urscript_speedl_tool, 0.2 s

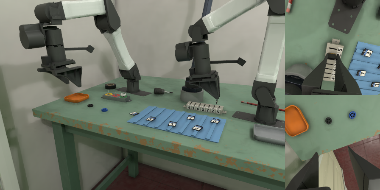R -264 180 738, 3 100 5, 79 1 -62, 75. L 280 235 726, 15 99 -8, -46 0 -89, 23. Camera 298, -1 30 95, 100 2 0

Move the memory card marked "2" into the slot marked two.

speedl(in_tool([0.000, 0.000, 0.000, 0.00, 0.00, 0.00]), a=5) # right
rq_move(0) # right
speedl(in_tool([-0.042, -0.002, 0.002, 0.00, 0.00, 0.00]), a=5) # left
rq_move(193) # left
